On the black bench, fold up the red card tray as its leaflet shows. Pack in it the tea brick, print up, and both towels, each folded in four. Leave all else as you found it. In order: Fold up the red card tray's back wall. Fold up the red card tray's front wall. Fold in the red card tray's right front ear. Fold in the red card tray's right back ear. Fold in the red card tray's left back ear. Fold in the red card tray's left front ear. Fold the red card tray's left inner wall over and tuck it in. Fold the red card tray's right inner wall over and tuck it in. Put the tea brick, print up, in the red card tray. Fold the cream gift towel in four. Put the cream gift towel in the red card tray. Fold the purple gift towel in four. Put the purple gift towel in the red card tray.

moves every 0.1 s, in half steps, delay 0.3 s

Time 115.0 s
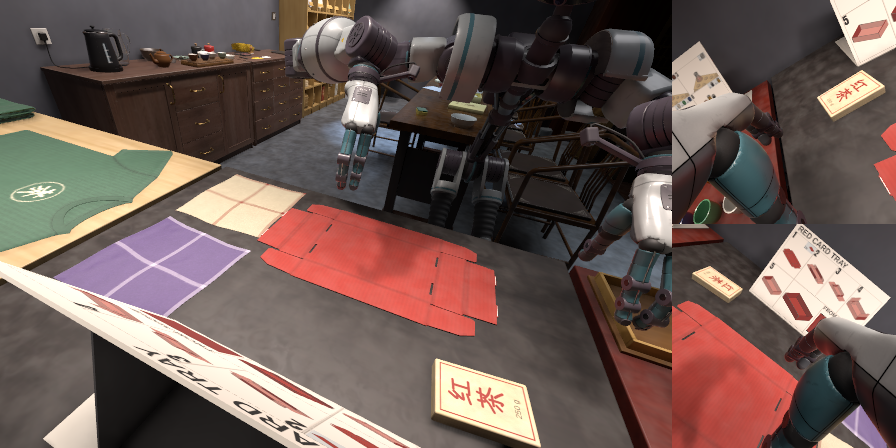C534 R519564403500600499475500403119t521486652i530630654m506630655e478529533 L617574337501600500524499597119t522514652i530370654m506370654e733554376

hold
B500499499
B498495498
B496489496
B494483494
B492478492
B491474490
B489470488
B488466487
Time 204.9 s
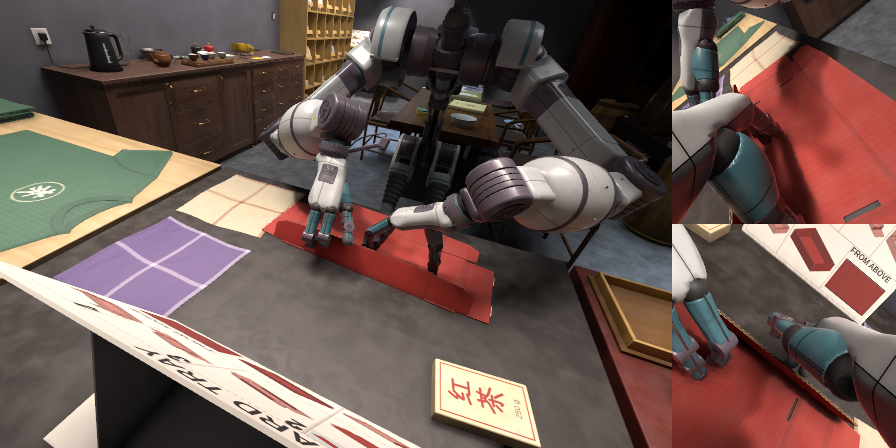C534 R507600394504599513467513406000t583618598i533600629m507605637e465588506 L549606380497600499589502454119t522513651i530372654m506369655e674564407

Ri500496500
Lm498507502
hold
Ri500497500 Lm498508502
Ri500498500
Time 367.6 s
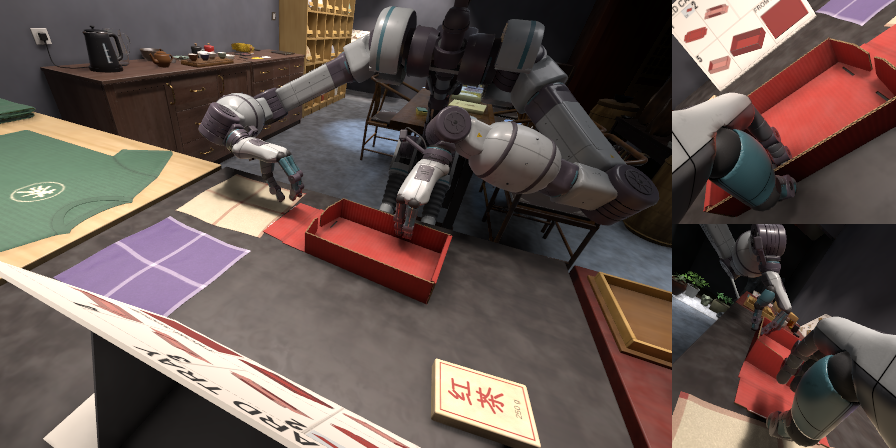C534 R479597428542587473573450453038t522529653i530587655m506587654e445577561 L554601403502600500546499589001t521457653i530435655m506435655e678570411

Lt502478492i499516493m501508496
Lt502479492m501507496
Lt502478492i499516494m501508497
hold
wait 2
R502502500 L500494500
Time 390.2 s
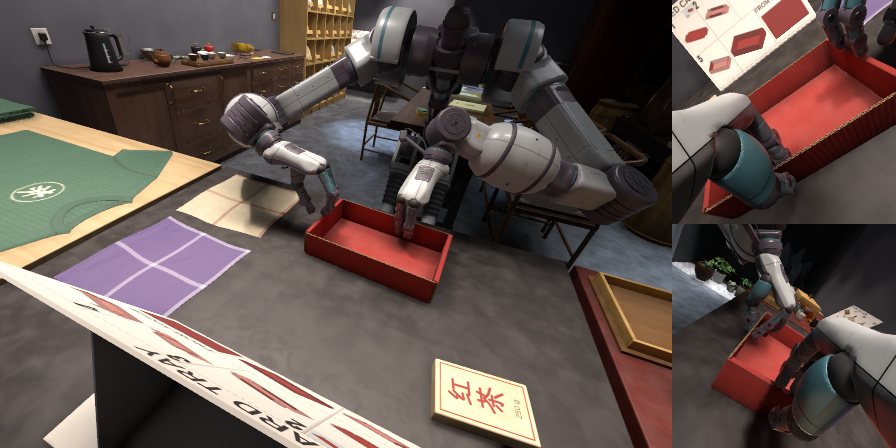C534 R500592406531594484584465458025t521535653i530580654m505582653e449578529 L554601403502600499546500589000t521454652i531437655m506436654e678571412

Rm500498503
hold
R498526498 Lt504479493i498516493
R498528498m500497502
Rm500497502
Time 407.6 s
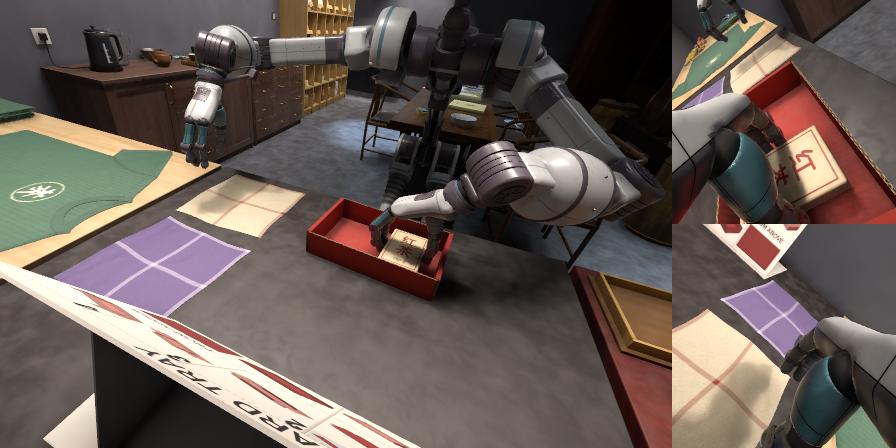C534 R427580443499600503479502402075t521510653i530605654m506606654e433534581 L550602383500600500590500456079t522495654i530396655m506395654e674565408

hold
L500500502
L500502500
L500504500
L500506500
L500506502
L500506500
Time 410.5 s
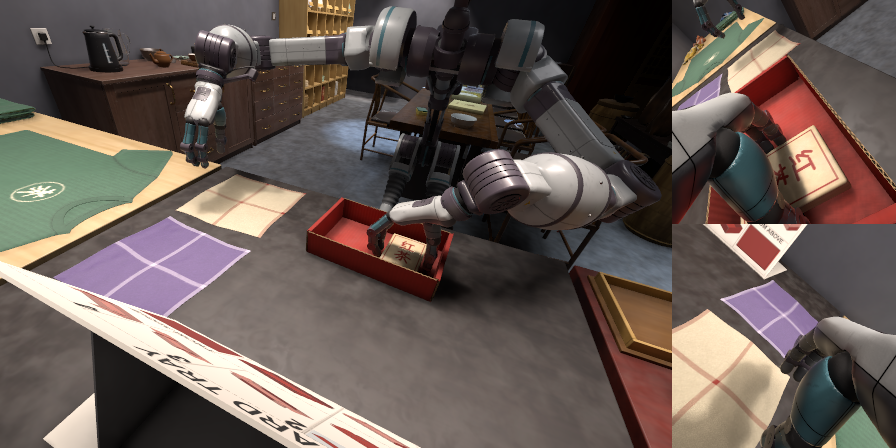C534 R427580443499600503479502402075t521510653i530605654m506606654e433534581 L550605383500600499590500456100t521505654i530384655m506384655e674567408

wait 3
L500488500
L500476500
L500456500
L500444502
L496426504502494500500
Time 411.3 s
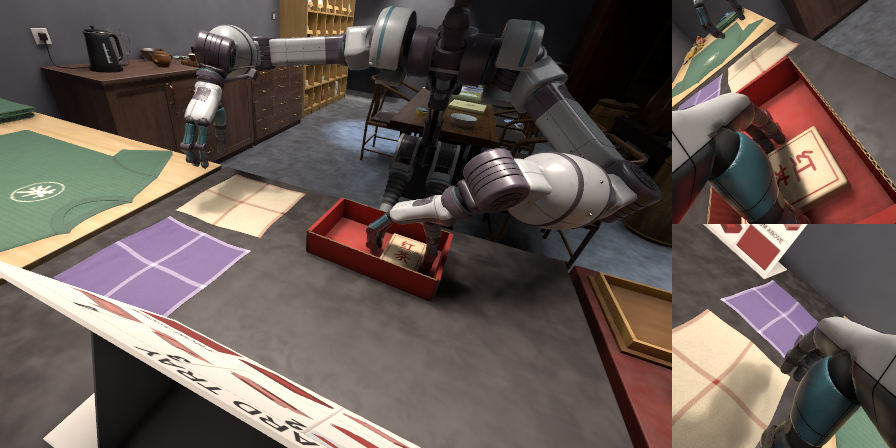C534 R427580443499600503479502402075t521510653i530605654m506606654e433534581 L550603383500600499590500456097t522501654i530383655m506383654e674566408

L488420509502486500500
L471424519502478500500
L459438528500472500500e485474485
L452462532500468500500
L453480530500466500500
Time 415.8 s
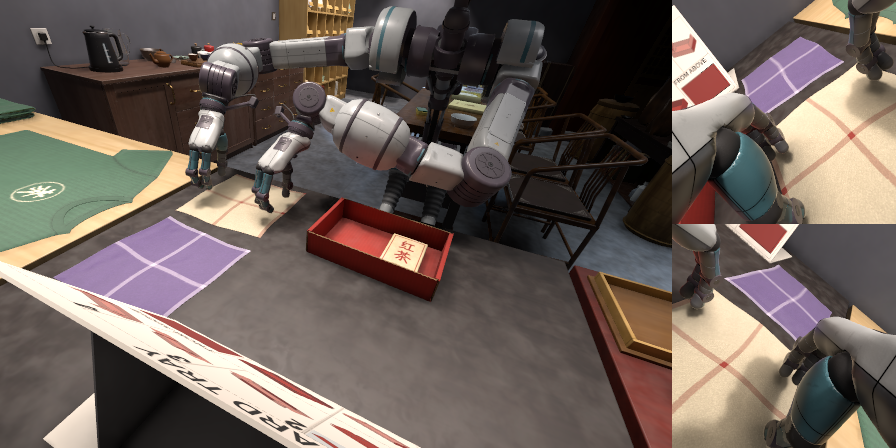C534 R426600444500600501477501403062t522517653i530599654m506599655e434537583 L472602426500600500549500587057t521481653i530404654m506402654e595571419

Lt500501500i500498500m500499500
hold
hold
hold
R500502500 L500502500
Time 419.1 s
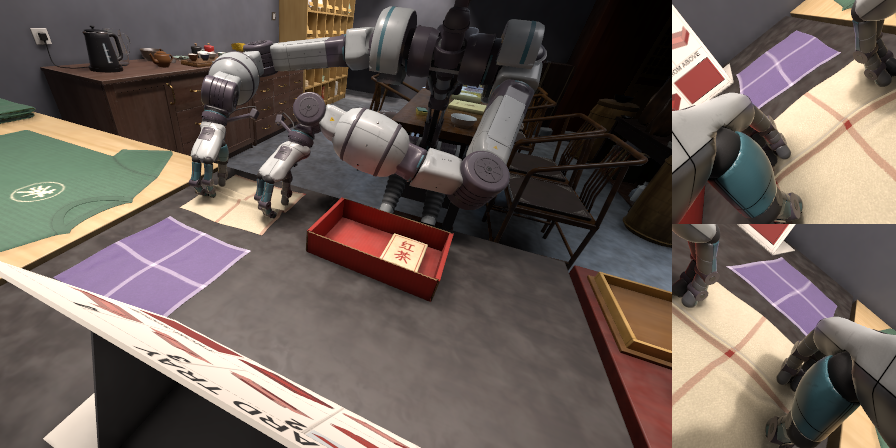C534 R426605444500600500477500403042t521523654i530584655m506586655e434539583 L473606426500600500549500587044t521477653i530413655m506411654e596573420

Rt501508500i500493500m500495500 Li500505500m500504500
Ri500493500m500495500 Lt500496500i500505500m500504500
Rt500505500i500492499m500495500 Lt500496501i500505500m500504501
Rt500507500i500492499m500495500 L500510500t500496501i500506500m500504501
Rt500507500i500493500m500495500 Lt501495500i500506500m500505500
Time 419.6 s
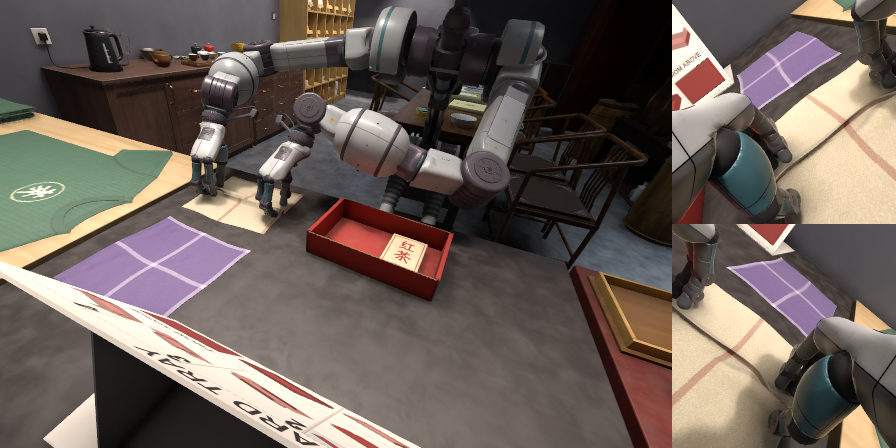C534 R426605444500600500477500403025t521532654i530577656m506578655e434538583 L473606425500600500549500587033t521472653i530419655m506417654e596573420

Rt500507500i500494500m500495500 L500510498t501493500i500506500m500506500
Rt500508499i500493499m500494499 Lt501493500i500506500m500505500
Rt500508499i500493499m500494500 L500508498t501493500i500506500m500505500
Rt500508499m500495500 Lt500492500i500507500m500505500
Rm500495500 Lt500492499i500507499m500505500
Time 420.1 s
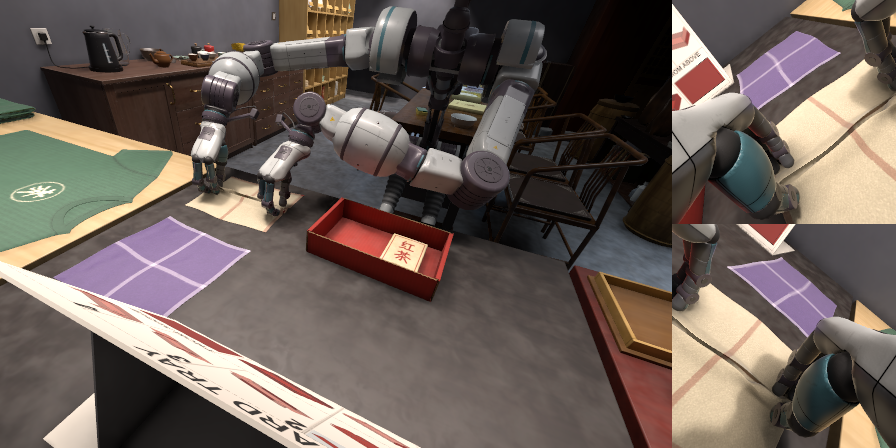C534 R426605444500600500477500403009t521539654i530566655m506570655e434539583 L473606426500600500549500587020t521467654i530427655m506425655e596573420

Rt501501499m500494499 Lt500492499i500508499m500505500
Rt502511497i499492497m500497498 L498508498t500492499i500506499m500505500
Rt503520494i499486495m501495497 Lm500505500
Rt503528490i499483492m501494496 Lt500493500m500505500
Lt501494498i499505498m500502499
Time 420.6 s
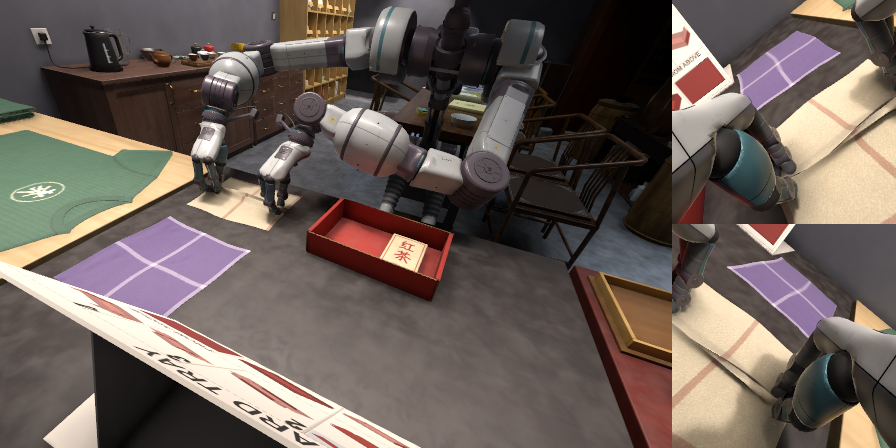C534 R426605444500600500477500403000t521543654i530562655m506563655e434539583 L473606426500600500549500587003t521458654i530436655m506433655e596574420

Ri496484493 L500510498t501484495i499510496m500504497
Rt503524491i492488495 Lt503475491i499516493m500508496
R498508500 L500508498t503472490i499518492m500508496
Ri495485493
hold
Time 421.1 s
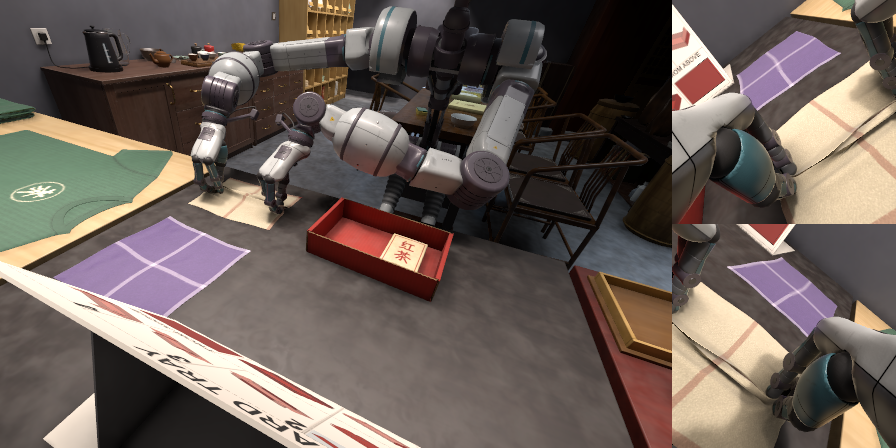C534 R426605444500600500477500403000t520546653i535559654m506563654e434539583 L473606426500600500549500587000t521456654i530437655m506437654e596574420

R496510500i501483493 L500508496
hold
R496508502
L500510496
hold
hold
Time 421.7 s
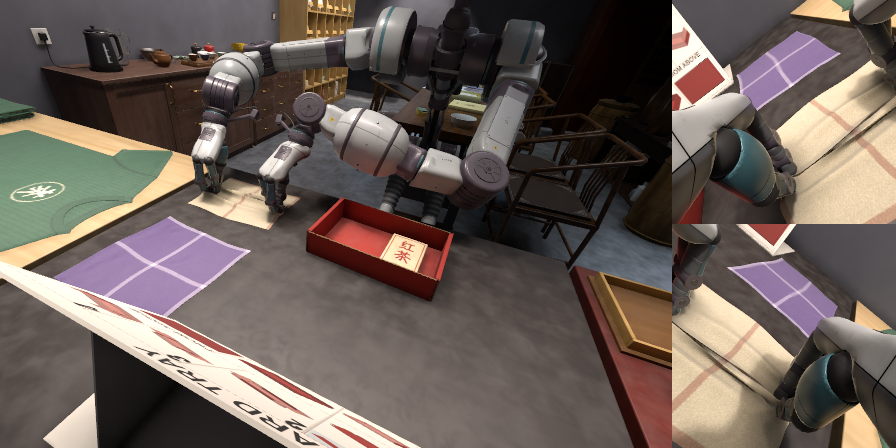C534 R426605444500600500477500403000t516546653i526561654m506563654e434539583 L472606426500600500549500587000t521455654i530438655m505438654e596574421

hold
R496510500 L502508496
hold
hold
R496508502
L500510498
hold
hold
L502508496
hold
hold
R496510502
hold
R496508502
L500510496
hold
hold
L502508496
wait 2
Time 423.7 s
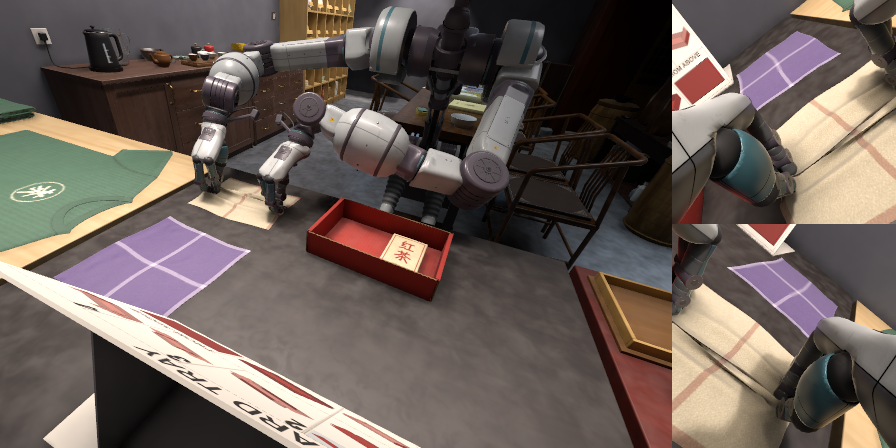C534 R426605444500600500477500403000t516546653i526561654m506563654e434539583 L472606426499600500549500587000t521455654i530438655m505438654e596574421

R496504502 L500502498
R496498502 L500498496
R494488500 L498488496
R496478500 L500478498
R496470500 L500470500
R498466502 L500466500
R498462502 L500464498
R498460500 L500462500
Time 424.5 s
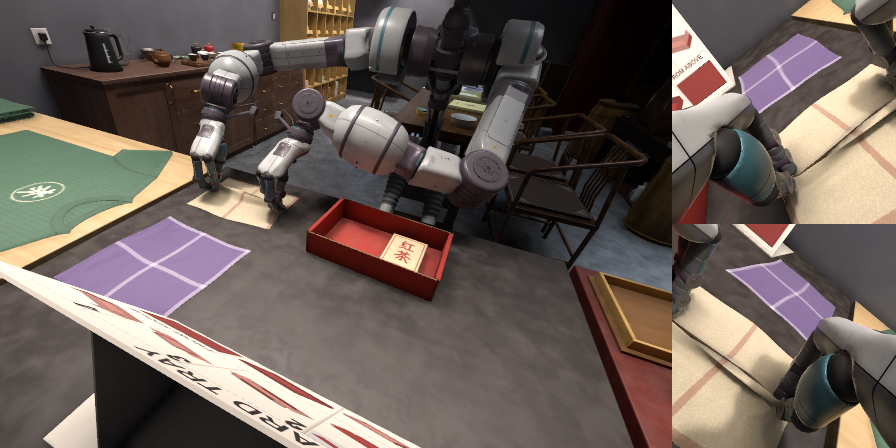C534 R426601444500600500477500403000t516546653i526561654m506563654e434537583 L472601426500600500549500587000t521455654i530438655m505439653e595572420

R498458500 L500460500e490472490
R498454500 L502456500e493454480
R498452502 L502452500e493440474
R498450500 L502450500e493448478
R498450500 L500454500500500498500
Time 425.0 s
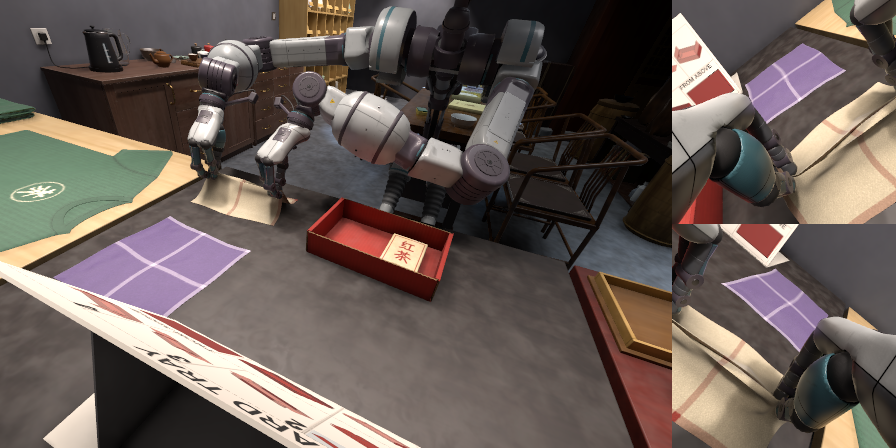C534 R426592444500600500477500403000t516546653i526561654m506563654e433534584 L472592426500600500549500587000t521455654i530438655m505439653e593566418

R498454500 L500458500
R498462500 L500464500e494472492
R498472500 L500472500e499468488
R498484500 L500484498e500476490
R498494502
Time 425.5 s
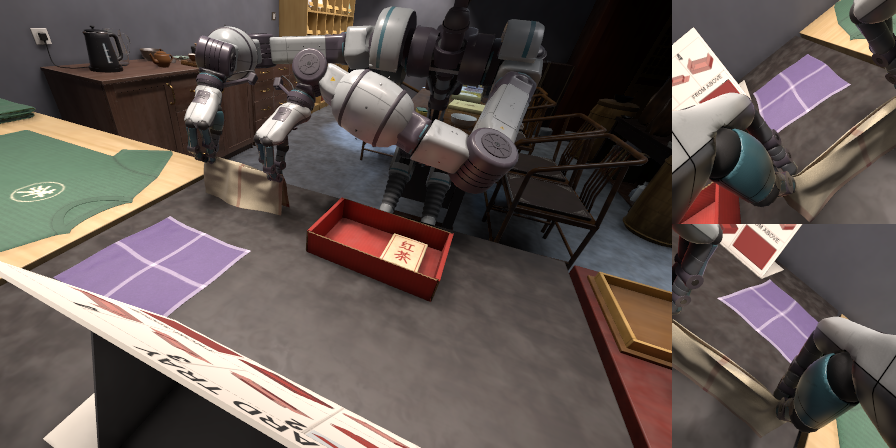C534 R426580444500600500477500403000t516546653i526561654m506563654e433532584 L472580426500600500548500587000t521455654i530438655m505439653e591557414

hold
hold
hold
hold
hold
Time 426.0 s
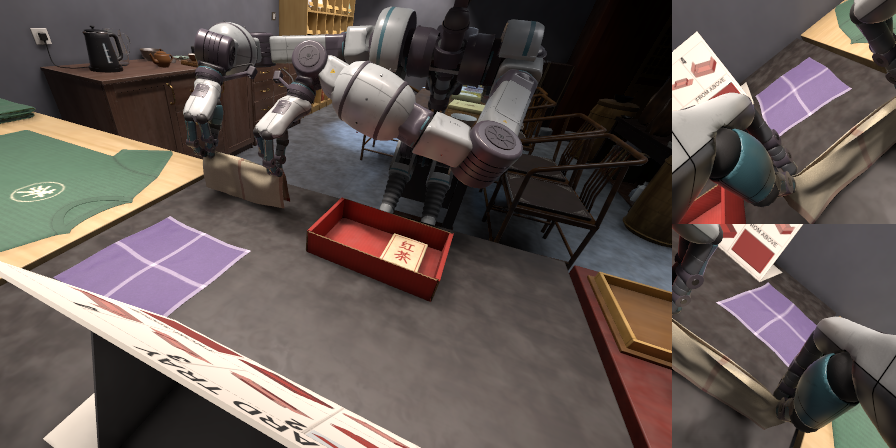C534 R426578444500600500477500403000t516546653i526561654m506563654e433531583 L472579426501600500549500587000t521455654i530438655m505439653e591554413

hold
hold
hold
hold
hold
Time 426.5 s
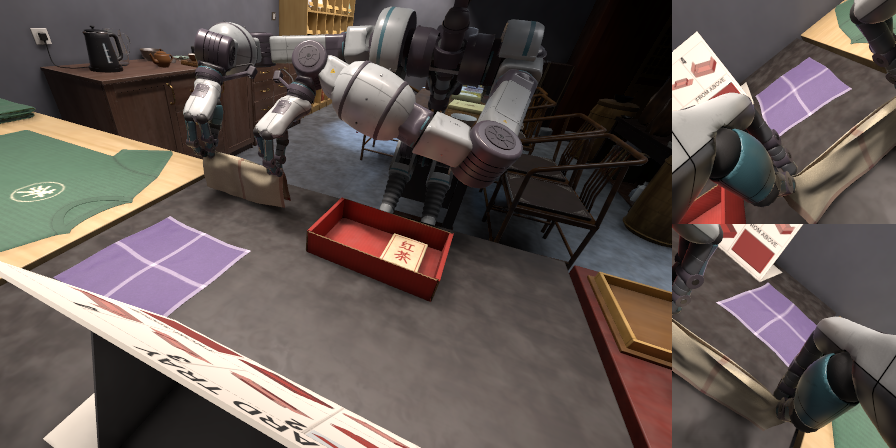C534 R426578444500600500477500403000t516546653i526561654m506563654e433531583 L472579426501600500549500587000t521455654i530438655m505439653e591554413

hold
hold
hold
hold
hold
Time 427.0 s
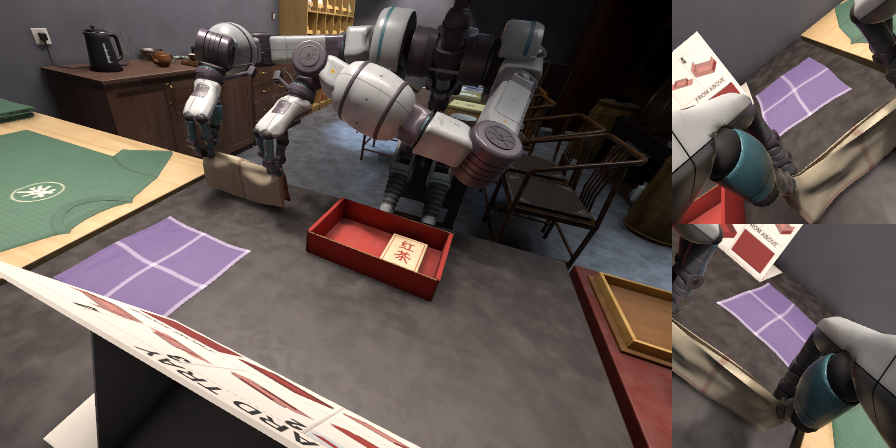C534 R426578444500600500477500403000t516546653i526561654m506563654e433531583 L472579426501600500549500587000t521455654i530438655m505439653e591554413

hold
hold
hold
hold
hold
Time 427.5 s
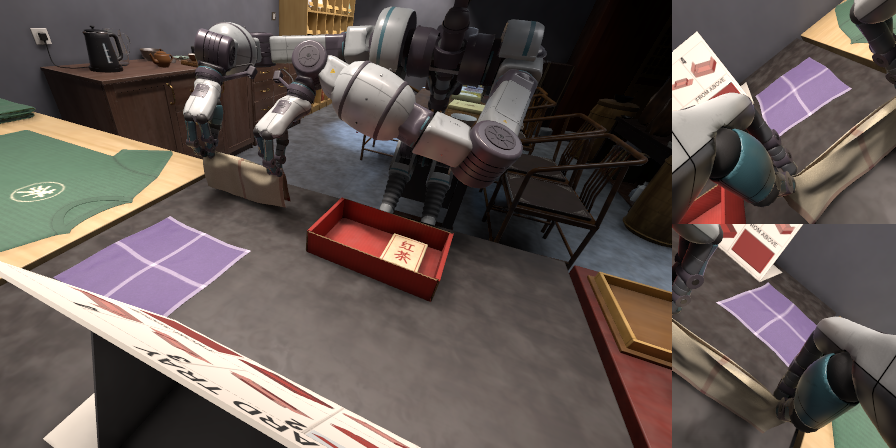C534 R426578444500600500477500403000t516546653i526561654m506563654e433531583 L472579426501600500549500587000t521455654i530438655m505439653e591554413

hold
R494502492502500500500 L496502492
R493504482504500498500 L493504482504500498500
R489508469506500498500 L487510471506500496500e498480494
R488510465508500498500 L484514465508500496500e499464488
R486514463510500498500 L484516463508500496500e498466490
R488518465510500498500 L486518465508500494500e498470492
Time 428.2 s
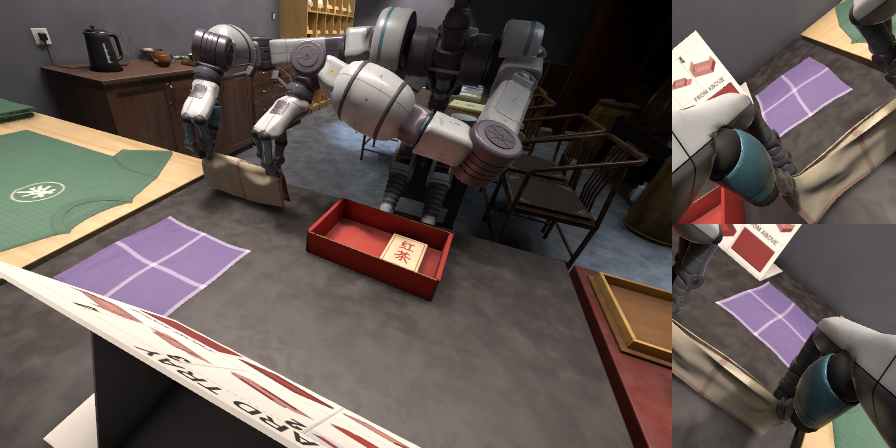C534 R425579441501600502477502403000t516546653i526561654m506563654e433537579 L471580423502600502549497587000t521455654i530438655m505439653e591552413

R490522467512500499500 L487522469510500494500e496472494
R487524469512500499500 L487524469510500496500e496476494
R487526469510500498500 L487528469510500496500e496476496
R487528471510500498500 L487530469508500496500e494470496
R487528471510500498500 L487528471510500494500e492464496
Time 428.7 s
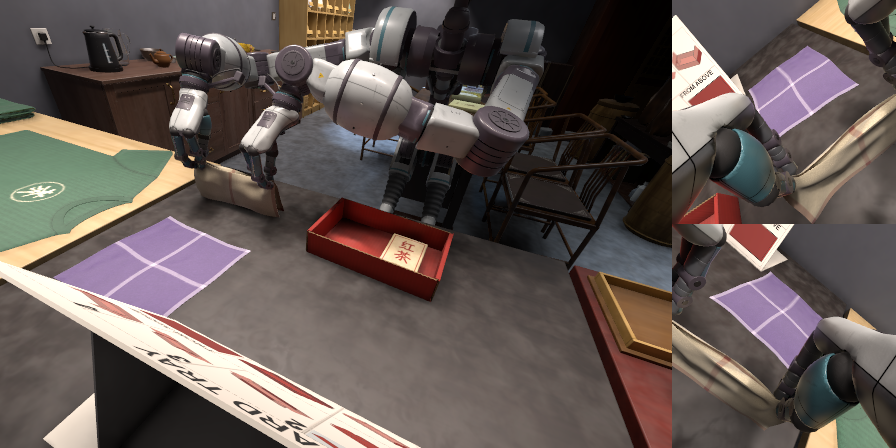C534 R422584433503599512477512403000t516546653i526561654m506563654e433548563 L467584415506599510548488587000t521455654i530438655m505439653e589544411

R489530471512500499500 L489530471510500494500e490466498
R489530471512500499500 L489530469510500494500e490466500
R489528473512500499500 L489530469510500496500e488470501
R489530473512500499500 L489530471510500496500e486486505
R489530473512500499500 L489532473510500494500
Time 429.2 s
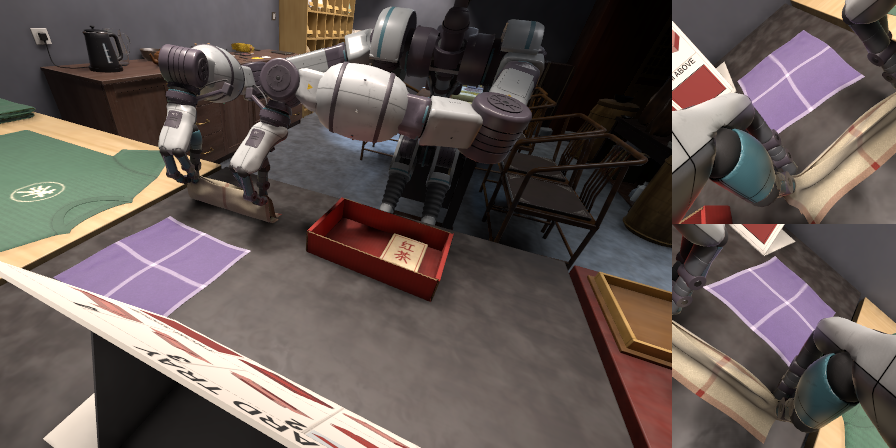C534 R419591426506598521478522405000t516546653i526561654m506563654e435554550 L465592408512598518547479585000t521454654i530438655m505439653e587536411

R489530473512500499500 L489532473510500494500
R487530475510500498500 L489532473510500494500
R491530478510500498500 L491530476510500496500
R491524480510500498500 L491528480508500496500
R493520484 L495522482506500496500
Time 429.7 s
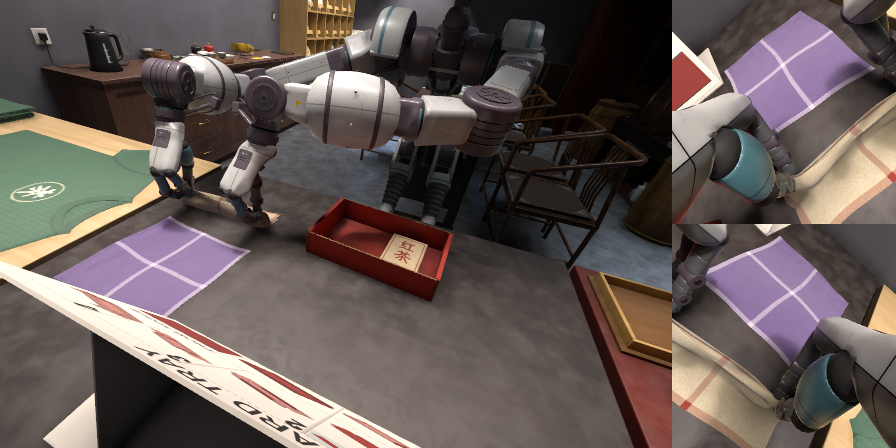C534 R416600419508594532478533408000t516546653i526562654m506563654e437558537 L462600401517594528546467582000t521454654i530437655m505439653e582536414

R495514488504500500500 L495516488
R496508496502500500500 L498508494
R500502498 L500502498500500500500
hold
hold
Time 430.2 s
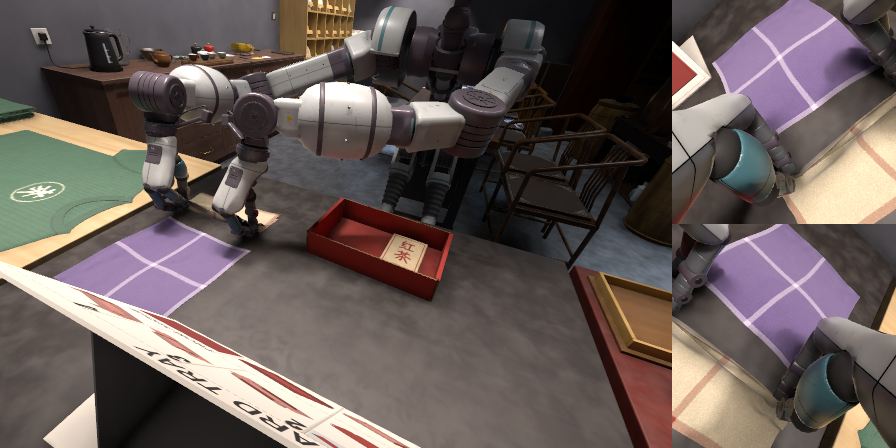C534 R415603416509593536479538410000t516546653i526562654m506563654e439559529 L461604398519593532545463581000t521454654i530437655m505439653e578538417

L500502500
hold
hold
L500502500
hold
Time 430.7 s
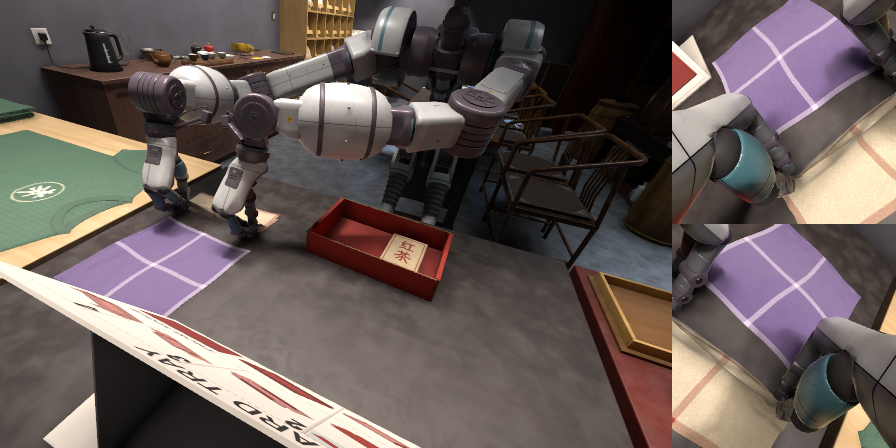C534 R415603416509593536479537410000t516546653i526562654m506563654e439559529 L461604398519593533545463581000t521454654i530437655m505439653e578538417

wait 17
Rt507521493i503486495m500496498 Lt503478492i499514494m501503498
Rt506507497i503501500m500506500 Lt502493496i499500498m500492500
Rt505491500i503518501m500515500 Lt501509499i499483501m500485500
Rt504485500i500523500m500515500 Lt501516500i499479501m500479501
Rt503482501i500523499m500517501 Lt501518502i500478500m500482502
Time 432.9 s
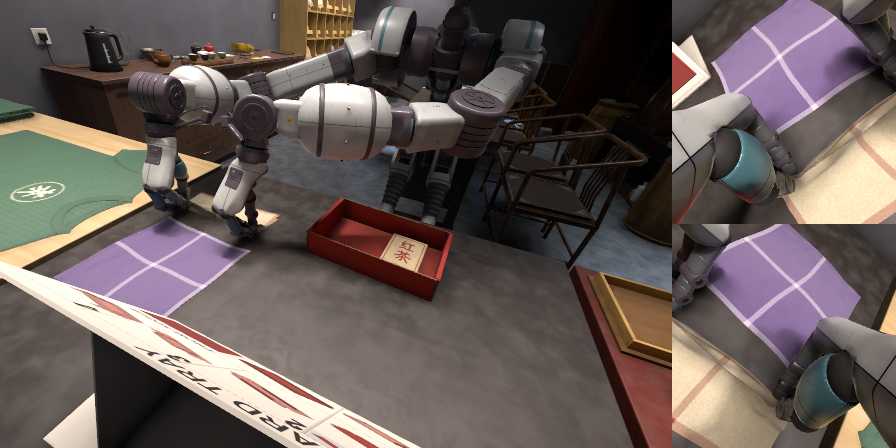C534 R415603416509593536479537410000t518546653i530562655m506565654e439559529 L461604398519593532545463581000t521454653i531437655m506437653e578538417

Rt501490501i500511500m500510501 Lt500510501i500490499
Rt500497501 Lt500503500i500494499m500496500
Li500496500
hold
Li500497501
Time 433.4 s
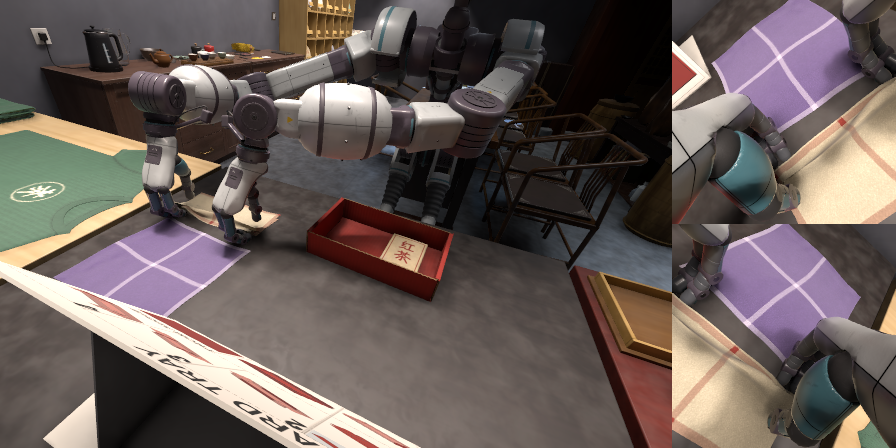C534 R415603416509593536479537410036t522530654i530585655m506586655e439559529 L461604398519593532545463581035t522470653i530415654m506414654e578538417

Ri500502500
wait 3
R500498500t500499499i500503500m500501500 L498492498t500503500i500494501m500498500
R500492500t500496499i500507500m500504500 L498480496t500506500i500490501m500494500
R498484498t500492500i500512500m500508500 L496466496t500508500i500489500m500492500
R498480498i500507500 L498458496i500496500e498472496
R500478498 L498458500498506502500
R500476498t500498500i500499500 L500466502496514504500i500502500
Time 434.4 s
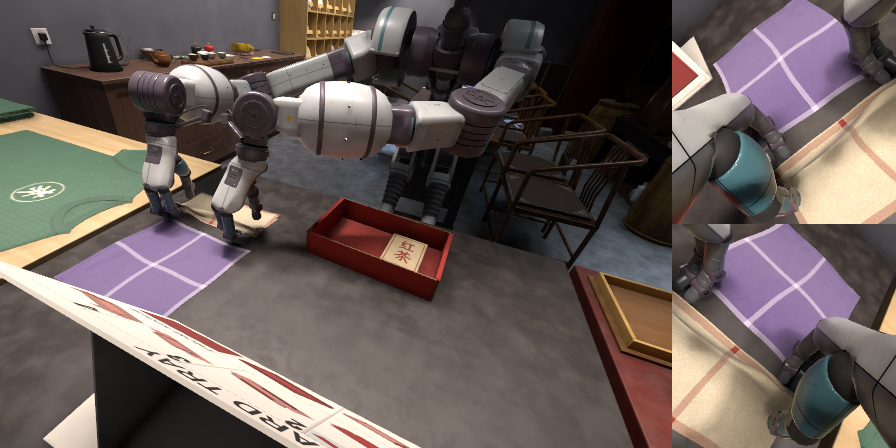C534 R415602416509593536479537410041t521528653i530590654m506588655e439559529 L460601398519593533545463581045t522474653i530407655m506410654e578537417

R498476498 L500472508494522506500e521476483
R498478496 L502472510492528508500e527464477
R498478496498500502500 L503474516492530510500e529470475
R494476496496500502500 L505478520492530510500e531486477
R488474493494502502500 L505482522492532508500e531494481
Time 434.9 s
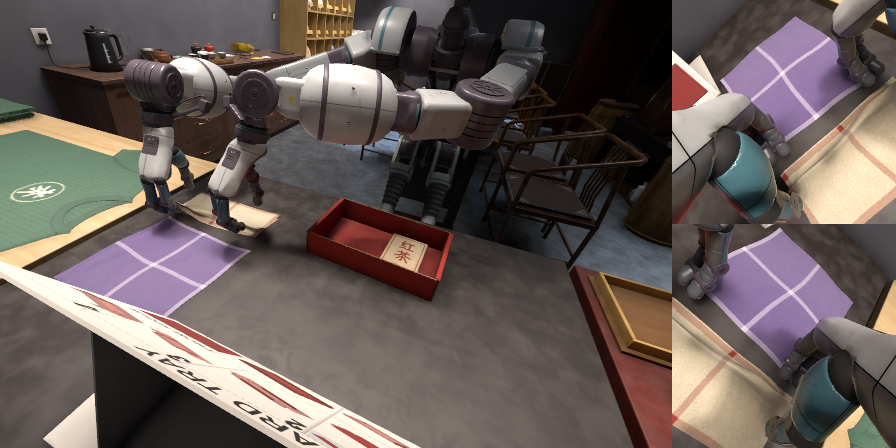C534 R415597416509593536479537410052t521522653i530595654m506594655e438557528 L460593398519594527555467577052t522478653i530405655m506406654e581530413

R480474491492502502500 L503484520492532508500
R475474487490502504500 L503486520494532510500
R469474486490502504500 L503492518494530510500
R465472482490502504500 L503496514496530508500
R461474480488502503500 L499500514498532508500
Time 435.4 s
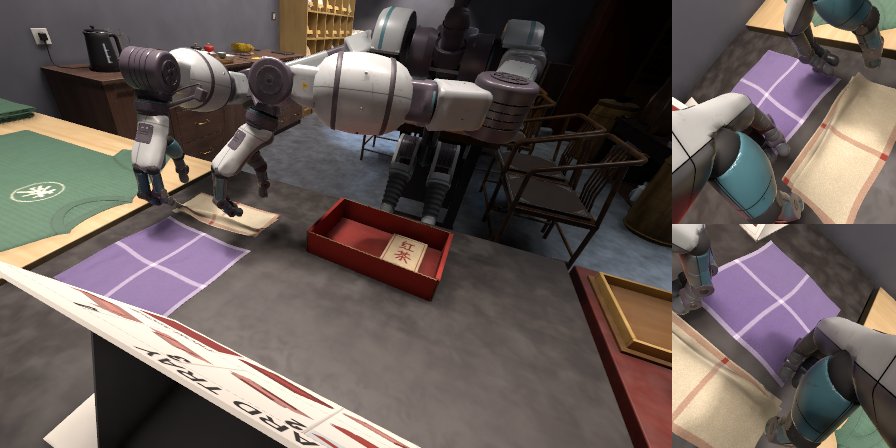C534 R412590414508595532477533408052t521522653i530595654m506594655e438555528 L461588403518597514576477561052t522478653i530405655m506406654e588528409

R461476478488502503500 L495500512500532506500
R461478480490502504500 L491500514500532506500
R463480478490500504500 L487500513500532506500e504508500
R463482478490502504500 L487502515500534508500e502508500
R467482476490502504500 L483502515500534506500
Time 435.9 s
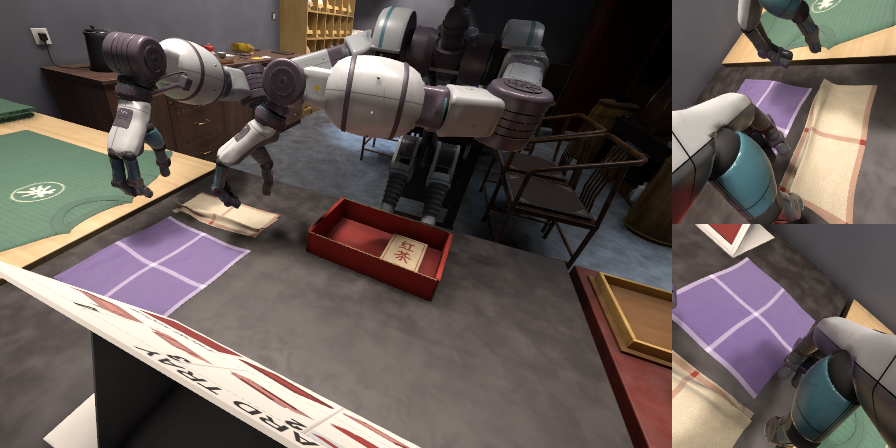C534 R403584409506597522475523406052t521522653i530595654m506594655e438553525 L461587406514599506591485538052t522478653i530405655m506406654e592530407

R469484478490502504500 L481502515500532506500
R469488476490502504500 L477504515502532506500
R469488474490504504500 L475506515502532508500
R471490473490504504500 L471504515500534508500e479500511
R471490473490504504500 L471506515500532506500e473488513
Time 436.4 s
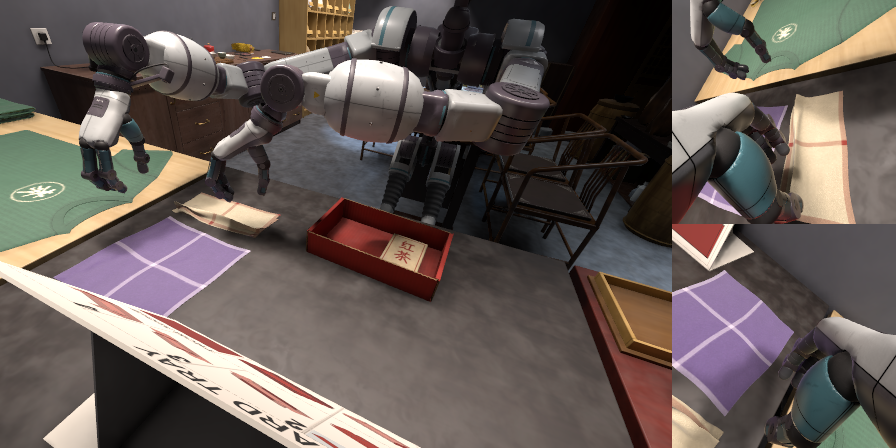C534 R394580403504599514473515405052t521522653i530595654m506594655e438551521 L456587410510600502599490510052t522478653i530405655m506406654e590533408

R471490473490502504500 L467506516500532506500e467494518
R469490472490502504500 L467508516500532506500e467496520
R471494473492502504500 L467510514500530506500e465494522
R475496475492504504500 L471508511500526506500e465496520
R483496477494502504500 L475508511500522504500e471510523
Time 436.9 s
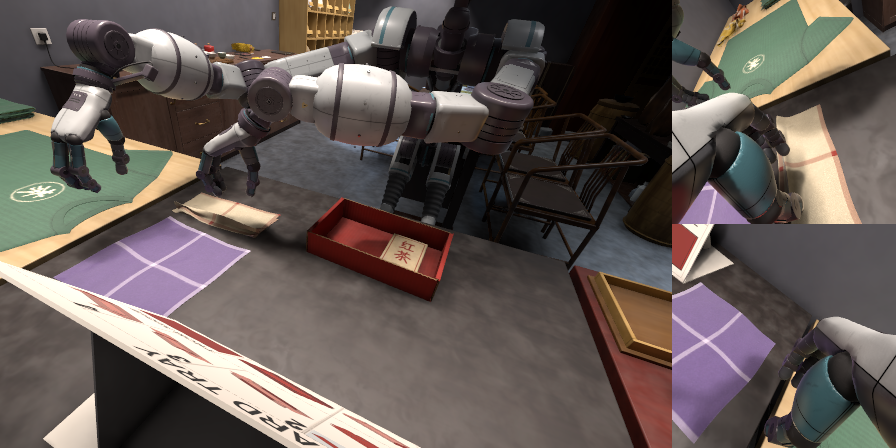C534 R387577395502600506471506405052t521522653i530595654m506594655e440549515 L449589414504600500598496481052t522478653i530405655m506406654e583533412

R489500483496502504500 L484506507500516504500e477512517
R492498492 L490502504
hold
R500500500498500500500
hold
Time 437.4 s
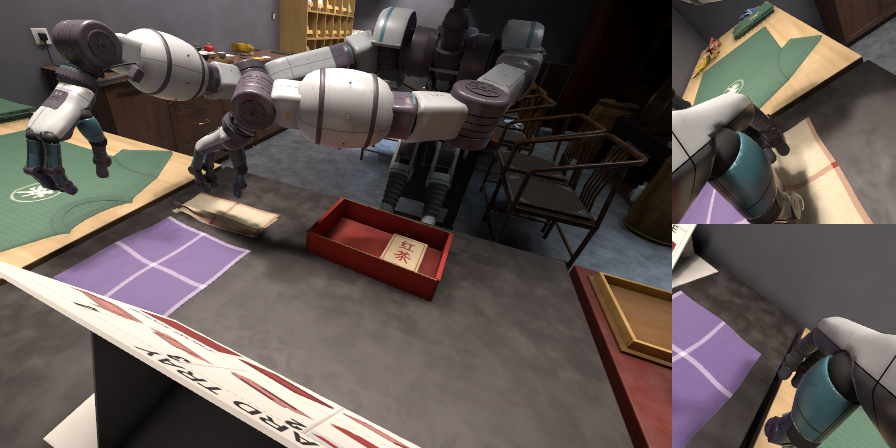C534 R382576390500600501469501405052t521522653i530595654m506594655e441548510 L442591416500600500593499462052t522478653i530405655m506406654e577534417

hold
hold
hold
hold
L500498500
hold
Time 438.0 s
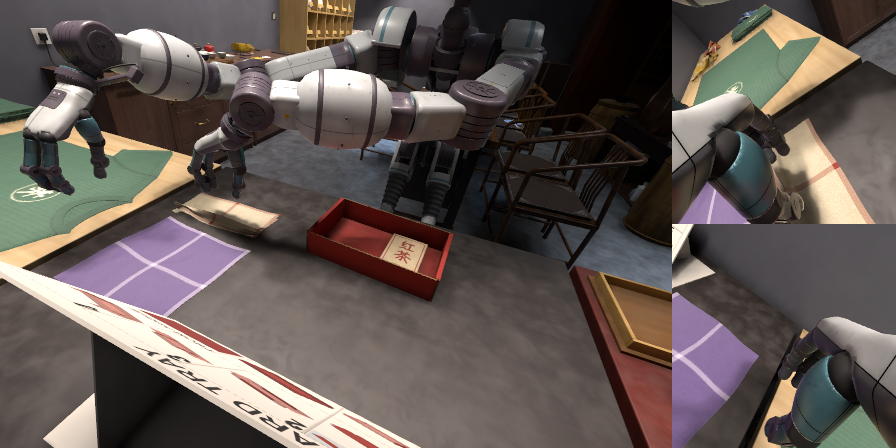C534 R381576390500600500469500405052t521522653i530595654m506594655e441548511 L442591416500600500593500463052t522478653i530405655m506406654e577534417

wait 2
L500512500
L498524500
L498538500500498500500
L496544500500496500500
L498546502
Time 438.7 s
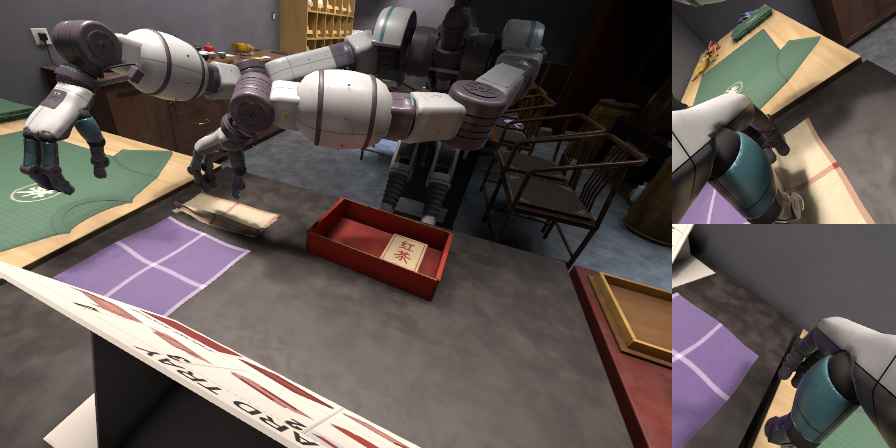C534 R381576390500600500469500405052t521522653i530595654m506594655e441548511 L442592416500600500593500463052t522478653i530405655m506406654e576535417

L498540502500498500500
L498532502500498500500
L498524500
hold
hold
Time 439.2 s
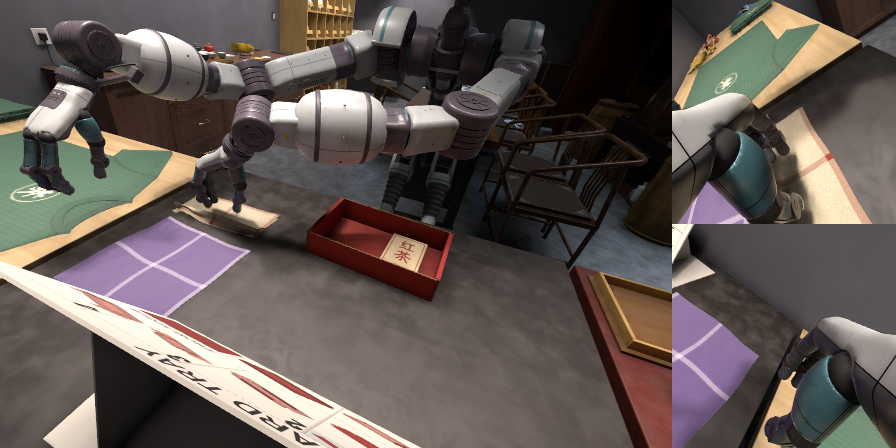C534 R381576390500600500469500405052t521522653i530595654m506594655e441548511 L442602416500600500594500465052t522478653i530405655m506406654e576541419

L502500500
hold
hold
hold
hold
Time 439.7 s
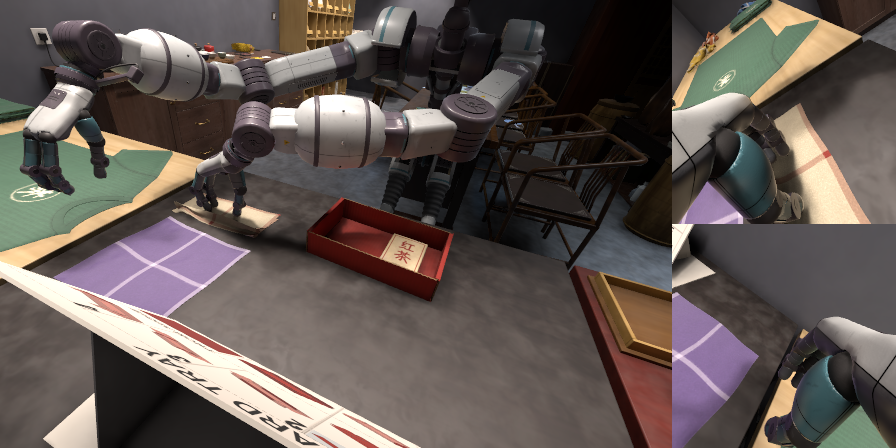C534 R381576390500600500469500405052t521522653i530595654m506594655e441548511 L442604416500600500594500465052t522478653i530405655m506406654e576542419

L500504500
L500506500
L500508500
L500508500
L500510500
L500510500
L500508500
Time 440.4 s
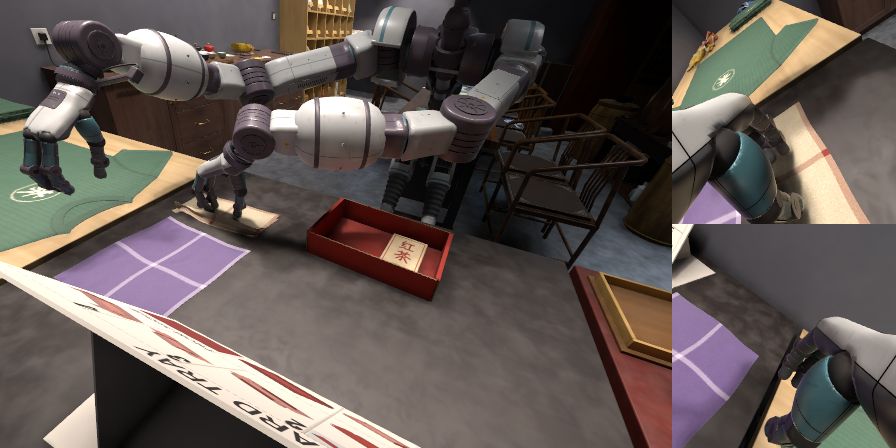C534 R381576390500600500469500405052t521522653i530595654m506594655e441548511 L442605416500600500594500465052t522478653i530405655m506406654e576543419

L500510498
hold
L500508500
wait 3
Lt500498500i500502500m500501500
Lt500495500i500505500m500505500
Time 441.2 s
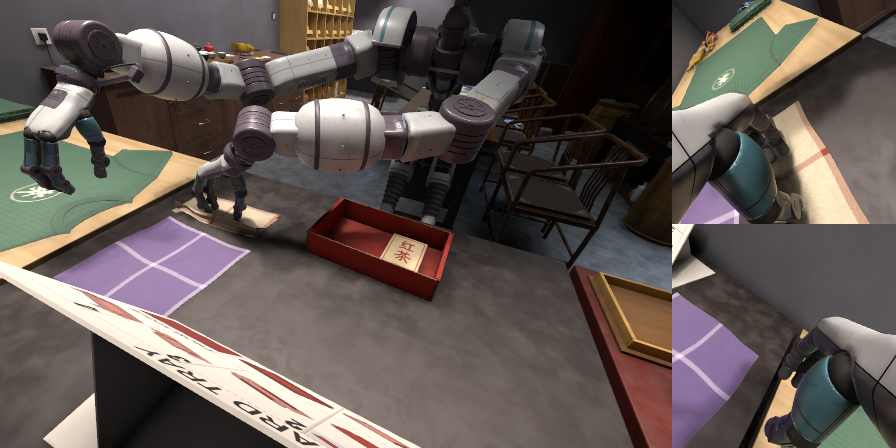C534 R382576390500600500469500405052t521522653i530595654m506594655e441548511 L442606416500600500594500465052t521479653i530406655m506406654e576543420

hold
L500508498i500505500m500505500
Lt500496500i500505500m500505500
Lt500496500i500505500
Lt500496500i500506500m500505500
Lt500496500i500506500m500505500
Lt500495500i500506500
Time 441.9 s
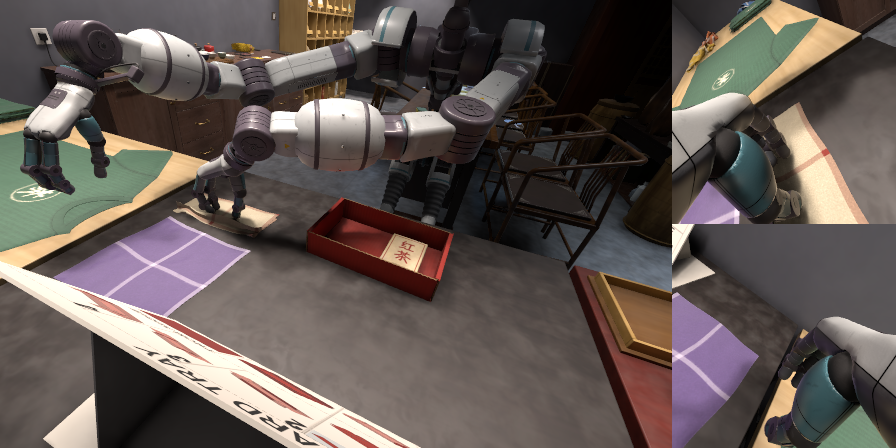C534 R381576390500600500469500405052t521522653i530595654m506594655e441548511 L441606416500600500594500465041t521474653i530412655m506414654e575543420

Lt500495500i500506500m500505500
Lt500495500i500506500m500505500
Lt500495500i500507500m500505500
Lt500494500i500507500m500505500
Li500507499m500505500
